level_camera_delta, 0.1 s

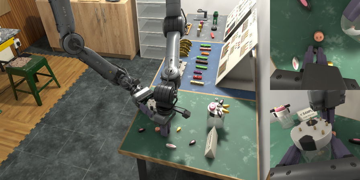R 28 764 826, 62 24 -75, -77 0 -64, 71. L 56 788 713, 0 100 1, 59 0 81, 13. Base. Camera 806, -6 61 79, 100 9 0

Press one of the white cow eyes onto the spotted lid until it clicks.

R500500500500500500495 L499476505499500500488 B500500500
